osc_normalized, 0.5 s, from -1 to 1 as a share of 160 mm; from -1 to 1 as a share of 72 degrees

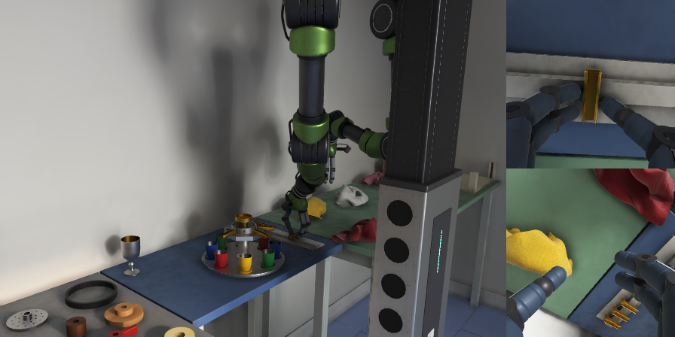R 389 -377 1003, 0 0 -100, -65 76 0, 47, tips 0 -33 146, 12 31 147, -12 31 147. L 384 -168 834, 0 0 -100, 100 -3 0, 20, tips 0 19 145, 12 -18 146, -12 -18 147. Base. Camera -530 1118 1410, 64 -74 -21, -75 -66 1

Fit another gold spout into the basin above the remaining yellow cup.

[0.000, 0.000, 0.000, 0.000, 0.000, 0.000, 0.25, 0.000, 0.000, 0.000, 0.000, 0.000, 0.000, 0.000, 0.000, 0.000, 0.002, -0.002, 0.000, 0.000, 0.000, 0.000, 0.84, 0.000, -0.013, -0.002, 0.000, 0.039, -0.001, 0.000, 0.040, -0.002, 0.000, 0.000, 0.000]
